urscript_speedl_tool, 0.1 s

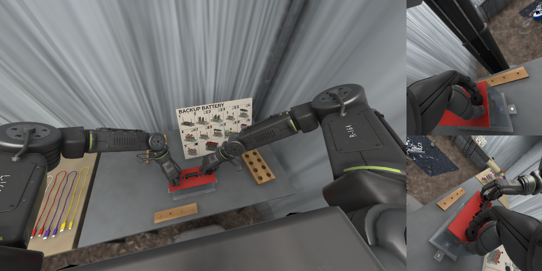R 32 612 259, 1 100 1, -98 1 -21, 29, tips 12 19 104, 20 61 106, 5 60 105, -8 34 52, -19 34 47. L -136 611 220, 0 100 1, -63 -1 78, 28, tips 13 -19 104, 20 -59 105, 5 -61 106, -9 -35 51, -19 -34 47. Base. Camera 753, 0 80 61, 100 0 0

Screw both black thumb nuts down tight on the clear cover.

speedl(in_tool([0.002, 0.000, -0.005, -0.02, 0.01, -1.77]), a=5) # right
rq_move(161) # right
set_thumb([0.000, 0.000, 0.000]) # right
set_index([0.000, 0.000, 0.000]) # right
set_middle([0.000, 0.000, 0.000]) # right
set_ring([0.000, 0.000, 0.000]) # right
set_little([-0.003, -0.002, 0.010]) # right
speedl(in_tool([0.000, 0.000, 0.000, -0.02, 0.02, -1.69]), a=5) # left
rq_move(165) # left
set_thumb([0.000, 0.000, 0.000]) # left
set_index([0.000, 0.000, 0.000]) # left
set_middle([0.000, 0.000, 0.000]) # left
set_ring([0.000, 0.011, 0.015]) # left
set_little([0.000, 0.000, 0.000]) # left
set_base([0.000, 0.000, 0.00])
